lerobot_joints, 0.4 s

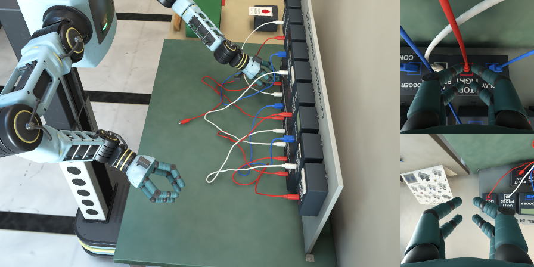R joints 22 99 -90 136 -46 -71 45, 353 -421 226, 87 -32 -37, 35 94 0, 18, tips 19 -17 131, 19 17 131, -19 17 131, -19 -17 131. L joints 42 28 -75 67 -15 -36 -2, 653 182 96, 85 0 -53, 1 100 0, 12, tips 19 14 131, 19 -14 131, -19 -13 131, -19 13 131. Torso joints 900. Base. Camera 465 -967 1112, -5 64 -76, 100 8 0
{"right_j1.pos": 21.7, "right_j2.pos": 98.7, "right_j3.pos": -90.3, "right_j4.pos": 136.0, "right_j5.pos": -45.7, "right_j6.pos": -70.5, "right_j7.pos": 45.0, "right_grip.pos": 16, "right_thumb_x.pos": 18.6, "right_thumb_y.pos": -16.7, "right_thumb_z.pos": 130.9, "right_index_x.pos": 18.6, "right_index_y.pos": 17.3, "right_index_z.pos": 131.1, "right_middle_x.pos": -18.6, "right_middle_y.pos": 17.0, "right_middle_z.pos": 131.1, "right_ring_x.pos": -18.6, "right_ring_y.pos": -17.0, "right_ring_z.pos": 131.2, "left_j1.pos": 41.8, "left_j2.pos": 28.3, "left_j3.pos": -74.9, "left_j4.pos": 66.7, "left_j5.pos": -14.8, "left_j6.pos": -36.2, "left_j7.pos": -1.6, "left_grip.pos": 10, "left_thumb_x.pos": 18.5, "left_thumb_y.pos": 14.0, "left_thumb_z.pos": 131.0, "left_index_x.pos": 18.6, "left_index_y.pos": -13.9, "left_index_z.pos": 130.8, "left_middle_x.pos": -18.6, "left_middle_y.pos": -13.4, "left_middle_z.pos": 130.6, "left_ring_x.pos": -18.6, "left_ring_y.pos": 13.0, "left_ring_z.pos": 130.8, "t1.pos": 899.7, "forward.pos": 0.0, "left.pos": 0.0, "turn_left.pos": 0.0}

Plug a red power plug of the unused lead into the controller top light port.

{"right_j1.pos": 21.6, "right_j2.pos": 98.7, "right_j3.pos": -90.3, "right_j4.pos": 136.1, "right_j5.pos": -45.8, "right_j6.pos": -70.6, "right_j7.pos": 45.1, "right_grip.pos": 16, "right_thumb_x.pos": 18.6, "right_thumb_y.pos": -16.7, "right_thumb_z.pos": 130.9, "right_index_x.pos": 18.6, "right_index_y.pos": 17.4, "right_index_z.pos": 131.1, "right_middle_x.pos": -18.6, "right_middle_y.pos": 16.3, "right_middle_z.pos": 131.2, "right_ring_x.pos": -18.6, "right_ring_y.pos": -17.1, "right_ring_z.pos": 131.1, "left_j1.pos": 39.4, "left_j2.pos": 34.6, "left_j3.pos": -74.8, "left_j4.pos": 79.0, "left_j5.pos": -14.4, "left_j6.pos": -41.5, "left_j7.pos": -2.3, "left_grip.pos": 11, "left_thumb_x.pos": 18.6, "left_thumb_y.pos": 14.7, "left_thumb_z.pos": 131.1, "left_index_x.pos": 18.6, "left_index_y.pos": -14.0, "left_index_z.pos": 130.9, "left_middle_x.pos": -18.6, "left_middle_y.pos": -16.9, "left_middle_z.pos": 131.4, "left_ring_x.pos": -18.6, "left_ring_y.pos": 14.1, "left_ring_z.pos": 131.0, "t1.pos": 899.7, "forward.pos": 0.0, "left.pos": 0.0, "turn_left.pos": 0.0}
